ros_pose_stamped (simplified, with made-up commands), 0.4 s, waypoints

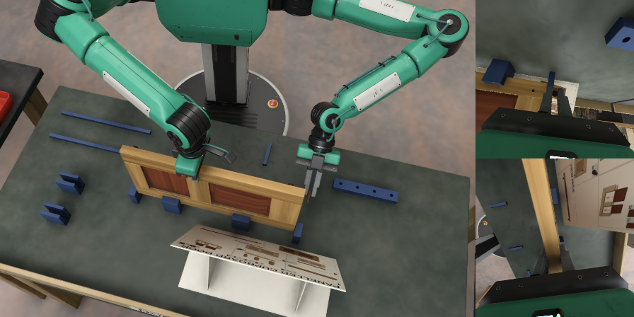R 635 29 253, 1 0 -100, 99 -16 1, 21. L 586 322 97, 70 -10 -71, 15 99 1, 11. Base. Camera 1112 185 1244, -47 -5 -88, -10 99 -1
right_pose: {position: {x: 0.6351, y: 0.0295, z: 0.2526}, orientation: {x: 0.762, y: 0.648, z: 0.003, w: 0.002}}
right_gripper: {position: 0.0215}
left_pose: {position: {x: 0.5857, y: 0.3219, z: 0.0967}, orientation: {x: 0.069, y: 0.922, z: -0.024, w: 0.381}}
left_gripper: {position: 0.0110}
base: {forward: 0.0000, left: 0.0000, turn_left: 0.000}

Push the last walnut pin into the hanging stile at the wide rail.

right_pose: {position: {x: 0.6348, y: 0.0296, z: 0.2507}, orientation: {x: 0.763, y: 0.646, z: 0.002, w: 0.002}}
right_gripper: {position: 0.0003}
left_pose: {position: {x: 0.6073, y: 0.2698, z: 0.0920}, orientation: {x: 0.063, y: 0.864, z: -0.037, w: 0.497}}
left_gripper: {position: 0.0000}
base: {forward: 0.0001, left: 0.0000, turn_left: 0.000}
